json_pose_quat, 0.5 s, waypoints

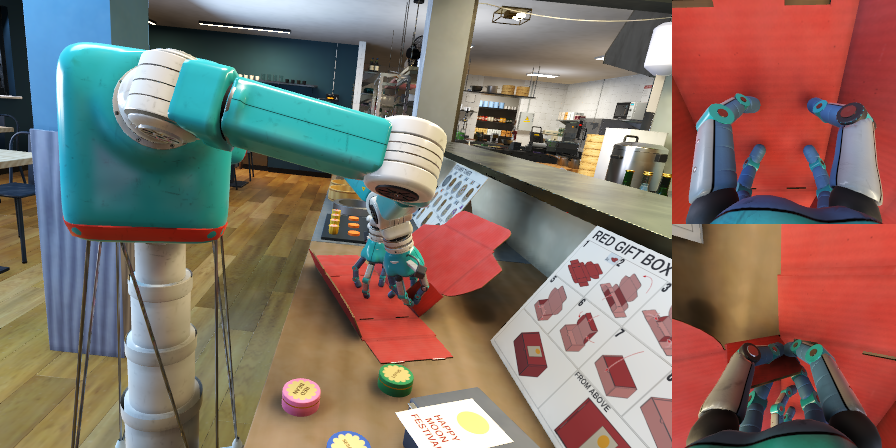R 516 -145 807, 36 -1 -93, -65 72 -26, 2, tips 0 -8 123, 8 0 123, 0 8 123, -8 0 123. L 485 -16 775, 0 0 -100, 73 69 0, 69, tips 0 41 123, 42 0 123, 0 -41 123, -43 0 123. Base. Camera 87 -877 1180, 30 92 -26, 95 -29 10
{"right": {"position": [0.516, -0.145, 0.807], "rotation": [0.170, -0.370, 0.910, -0.073], "gripper": 0.002, "thumb": [0.000, -0.008, 0.123], "index": [0.008, 0.000, 0.123], "middle": [0.000, 0.008, 0.123], "ring": [-0.008, 0.000, 0.123]}, "left": {"position": [0.485, -0.016, 0.775], "rotation": [0.002, 0.395, 0.919, 0.001], "gripper": 0.069, "thumb": [0.000, 0.041, 0.123], "index": [0.042, 0.000, 0.123], "middle": [0.000, -0.041, 0.123], "ring": [-0.043, 0.000, 0.123]}, "base": [0.000, 0.000, 0.000]}

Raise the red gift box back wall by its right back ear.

{"right": {"position": [0.494, -0.144, 0.775], "rotation": [0.162, -0.371, 0.912, -0.069], "gripper": 0.000, "thumb": [0.000, 0.000, 0.118], "index": [-0.005, 0.000, 0.115], "middle": [0.000, -0.005, 0.115], "ring": [0.004, -0.001, 0.116]}, "left": {"position": [0.484, -0.013, 0.757], "rotation": [0.007, 0.395, 0.919, 0.001], "gripper": 0.072, "thumb": [0.000, 0.042, 0.123], "index": [0.044, 0.000, 0.125], "middle": [0.000, -0.043, 0.125], "ring": [-0.036, 0.000, 0.123]}}
